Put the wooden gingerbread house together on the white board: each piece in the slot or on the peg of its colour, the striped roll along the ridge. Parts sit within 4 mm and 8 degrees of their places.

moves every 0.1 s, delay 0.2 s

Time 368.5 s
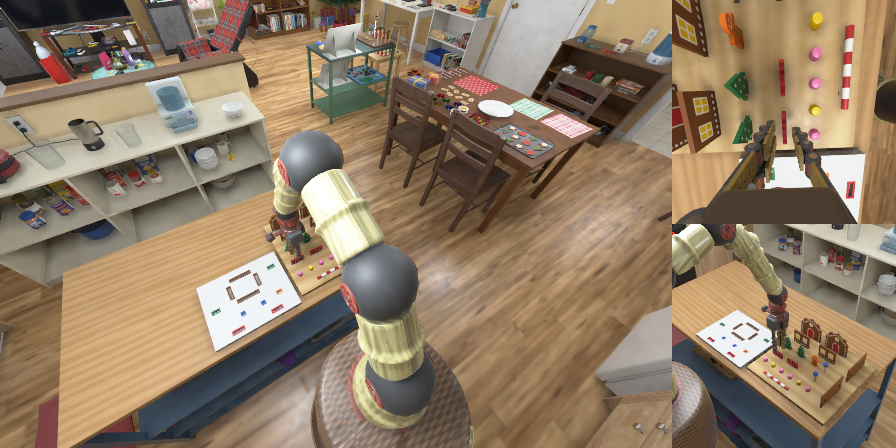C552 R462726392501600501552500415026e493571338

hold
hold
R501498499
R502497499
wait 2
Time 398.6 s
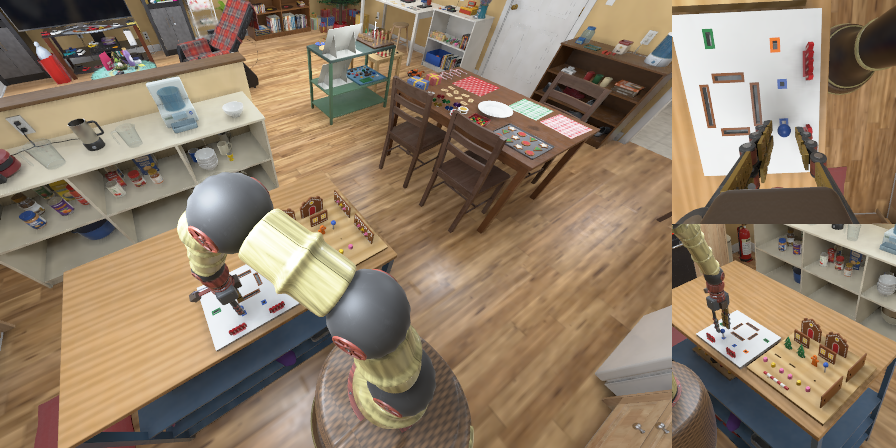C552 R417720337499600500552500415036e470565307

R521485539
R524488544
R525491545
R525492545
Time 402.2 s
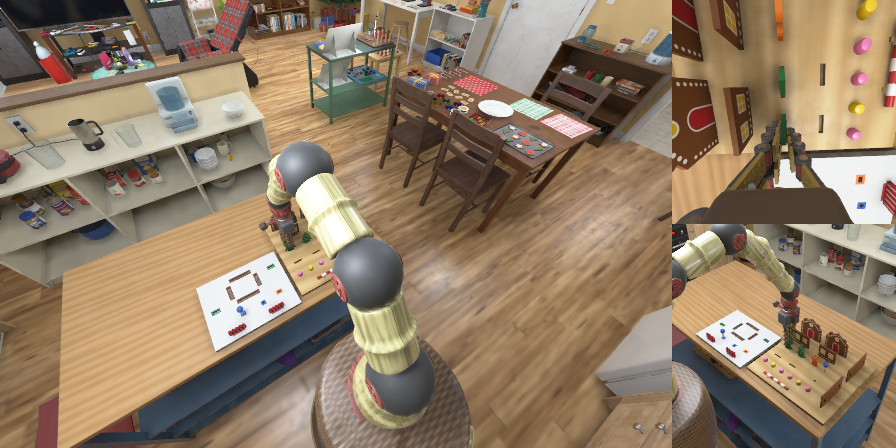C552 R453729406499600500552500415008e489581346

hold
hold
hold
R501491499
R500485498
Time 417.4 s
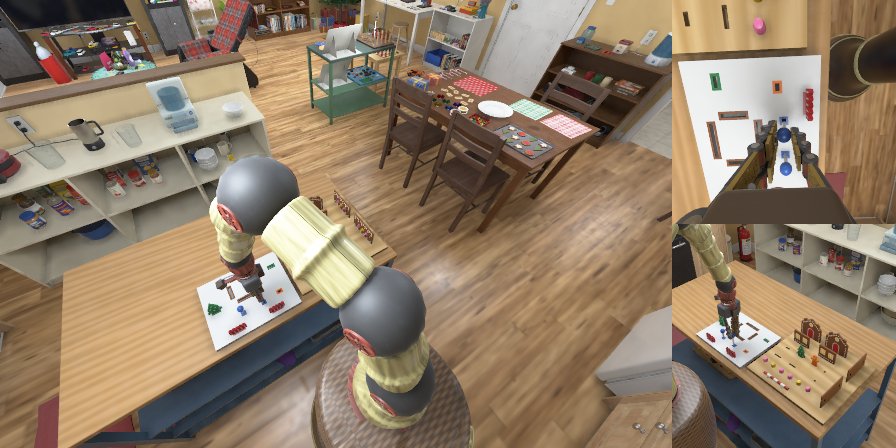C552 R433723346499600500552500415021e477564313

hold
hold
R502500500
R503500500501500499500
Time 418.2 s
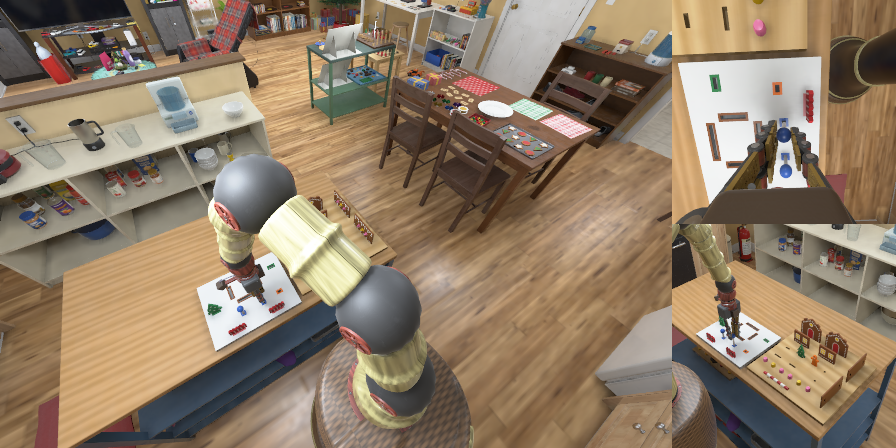C552 R433724346500600501552500415021e476564313

R501502500
R501502500
R501504500
R501505500
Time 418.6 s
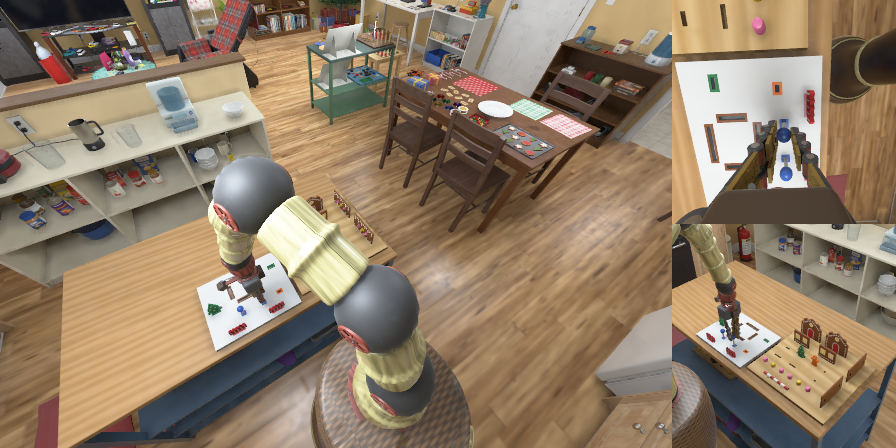C552 R433725346500600501552500415021e475565314

R502503500
R502500499
hold
hold
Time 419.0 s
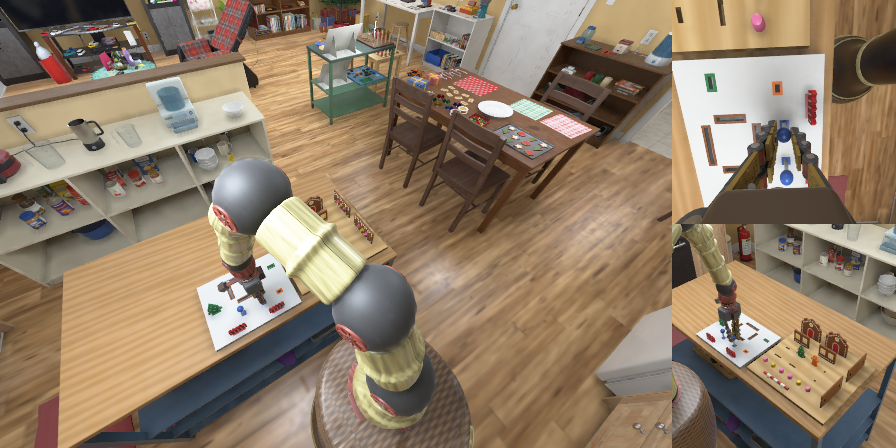C552 R433727346500600501552500415021e474567315

hold
hold
R502499500
R503499501
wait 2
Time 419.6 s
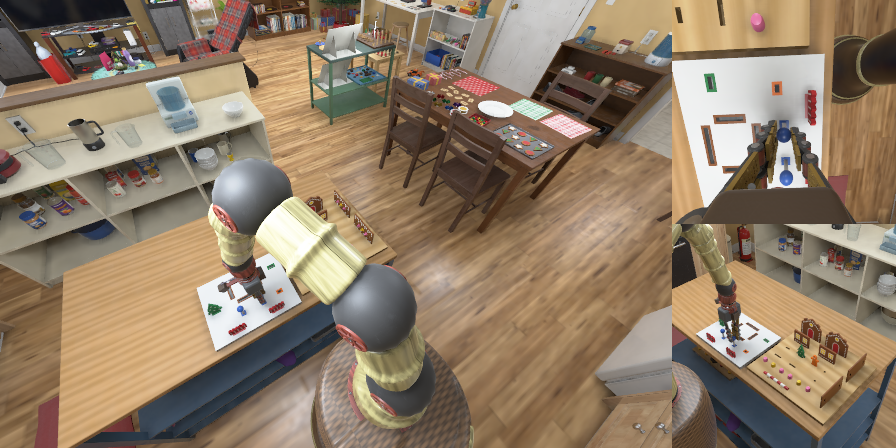C552 R433727346500600501552500415021e474567315

hold
R502499500500500500515
hold
hold
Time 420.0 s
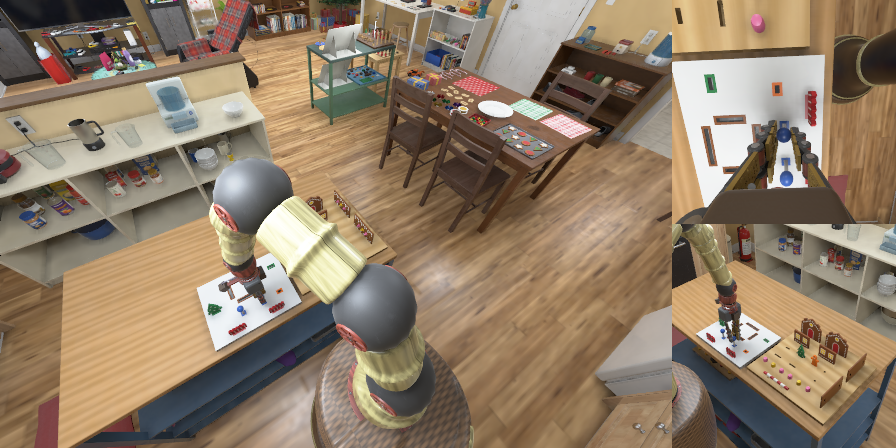C552 R433727346500600500552500415021e475567315

hold
hold
R501498499
hold
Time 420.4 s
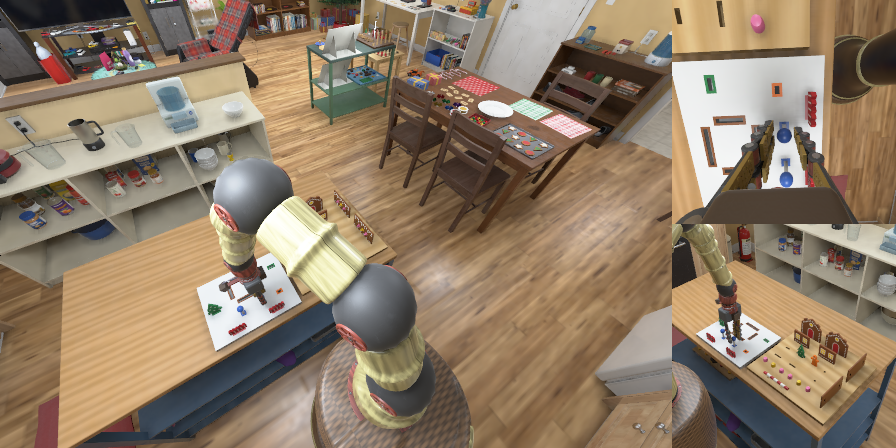C552 R433727346500600500552500415036e474567315

hold
hold
R501492500
R501485500
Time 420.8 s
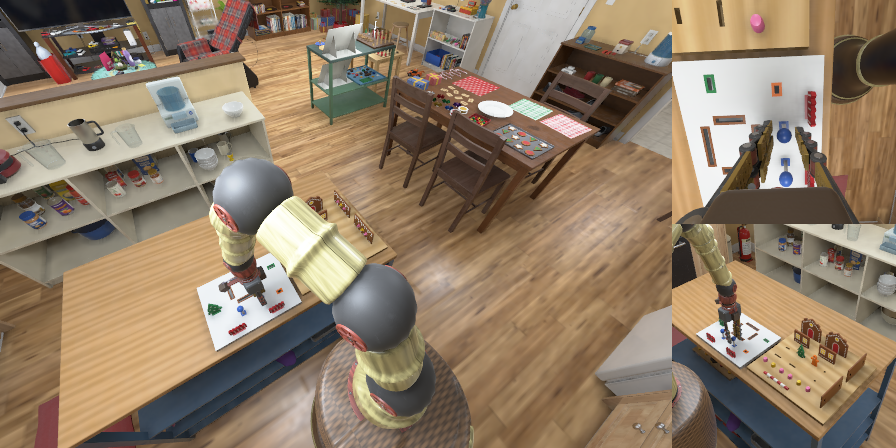C552 R433727346500600500552500415036e474567315

R503479502
R505477506500500500490
R511479518
R516482530
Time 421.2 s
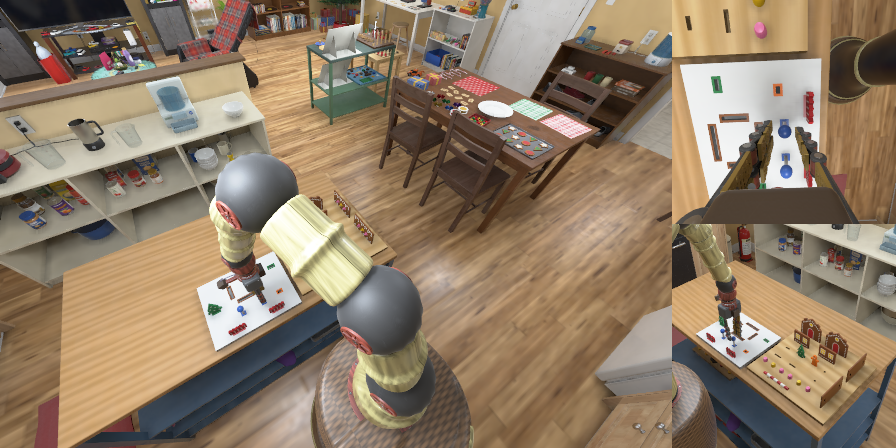C552 R434721347500600501552501415036e477563313

R521486539
R523488543500500500500
R524491545
R524492545
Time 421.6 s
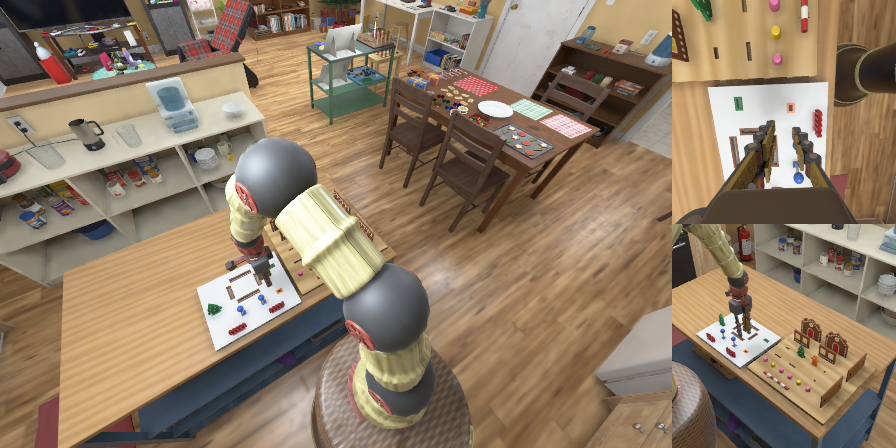C552 R440715360500600500552500415026e483560317

R525493544
R524494545501500500500
R525495545
R525496546
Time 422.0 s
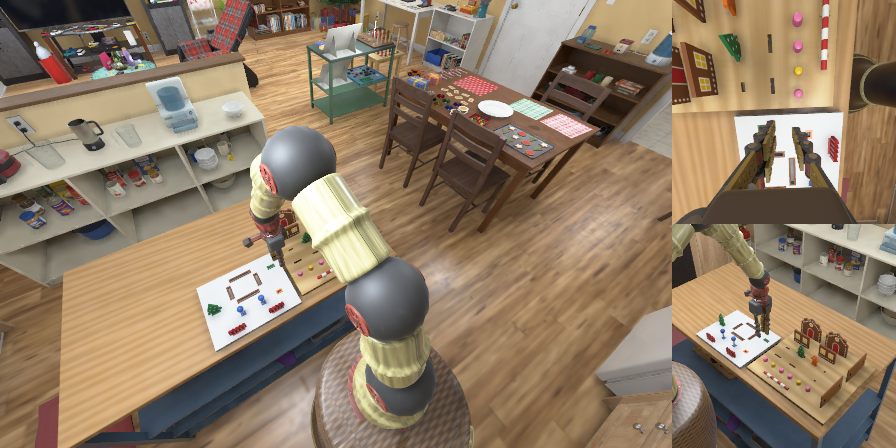C552 R450712379499600500552500415026e490561325

R525496546
R524497546
R523499542
R521502538
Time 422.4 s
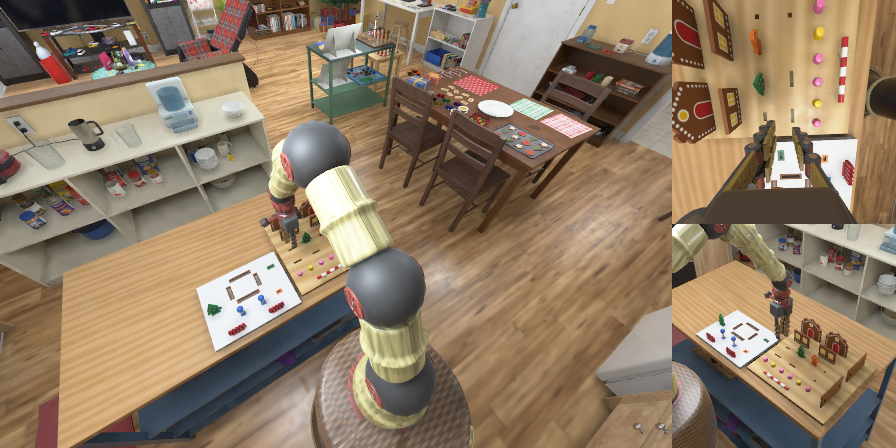C552 R461711401499600500552500415026e497566337

R517504532
R514506524
R508507514
R504507506
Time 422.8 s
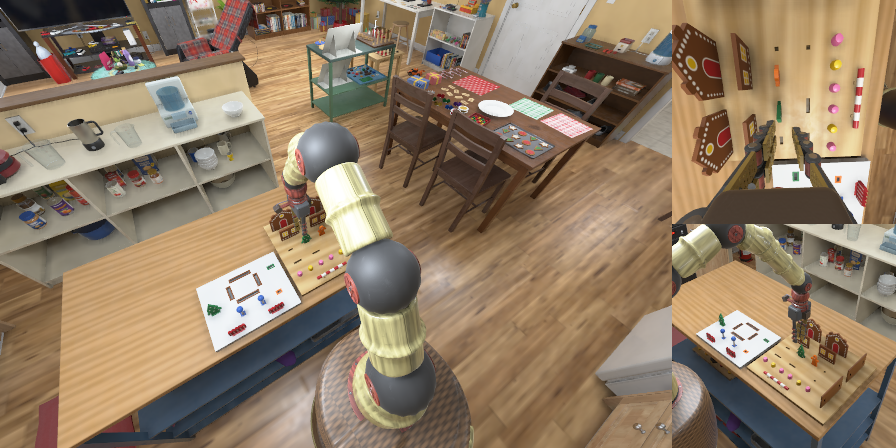C552 R469713415499600500552500415026e500571344

R501504501
R500501499500500500500
hold
hold
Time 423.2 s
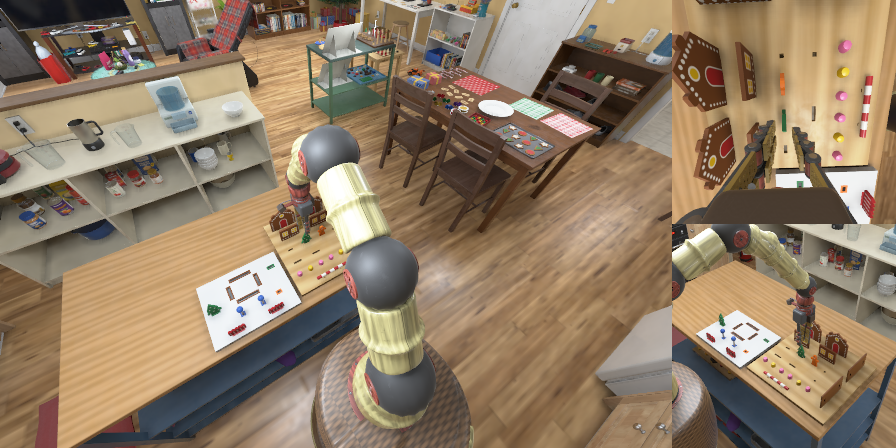C552 R470716417499600500552500415026e500573346

hold
hold
R500497498
R499497498
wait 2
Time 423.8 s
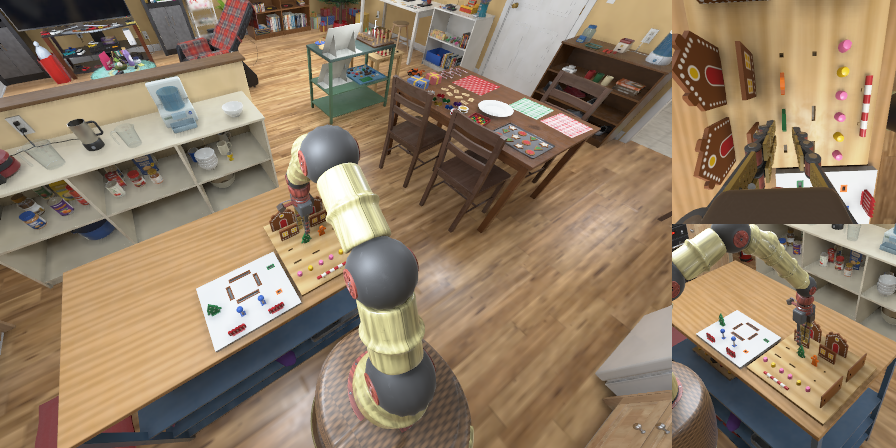C552 R470715417499600500552500415026e500573346

hold
R501504498
R500510498
R500516498
R500519499
